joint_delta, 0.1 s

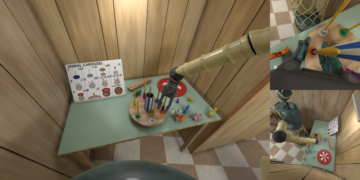R joints 129 30 26 112 -24 -57 55, 581 -160 104, -47 28 -83, 52 86 0, 38. Torso joints 580. Base. Head 3 43. Camera 133 3 674, 73 3 -68, 5 -100 0

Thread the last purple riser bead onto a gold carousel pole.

R510501500502503493501500 B500500500 E500500
